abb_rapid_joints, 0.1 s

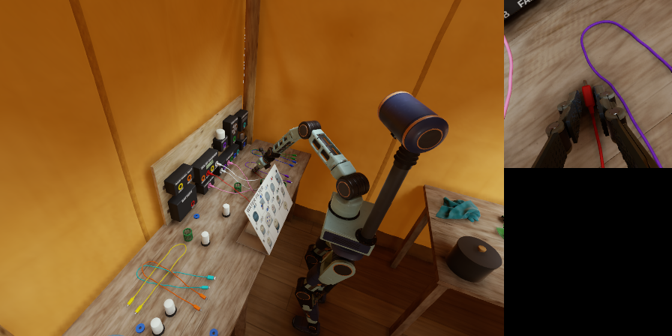R joints 40 67 9 79 15 2 -31, 640 -380 27, 50 -21 -84, -38 -92 1, 21. Torso joints 426. Base. Camera 139 995 1184, 28 -74 -61, -92 -39 5
MoveAbsJ [39.9,67.0,8.7,79.4,15.2,1.8,-31.3], vmax, fine, tool0;
g_MoveTo 20.9;
Set_torso [426.3];
Set_base [0.0,0.0,0.0];

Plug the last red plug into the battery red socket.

MoveAbsJ [40.0,68.0,8.8,78.7,15.0,1.6,-31.4], vmax, fine, tool0;
Set_base [0.1,0.0,0.0];
